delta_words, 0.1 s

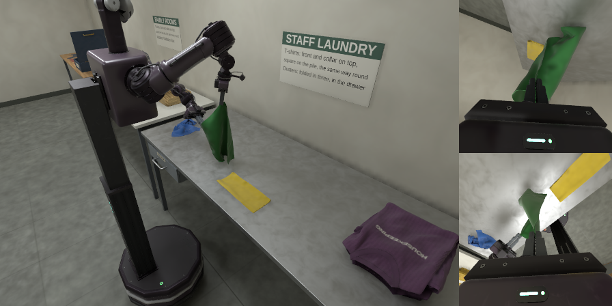R -60 498 1269, -17 99 1, -2 1 -100, 2. L -179 668 1361, 48 49 -73, 72 25 64, 2. Base. Camera 1693, -2 54 84, 100 4 0

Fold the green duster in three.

R left 2 down 3 near 7 cw 7 tipleft 2 open 2 L left 9 up 16 away 8 tipaway 5 cw 1 open 1 B500500500
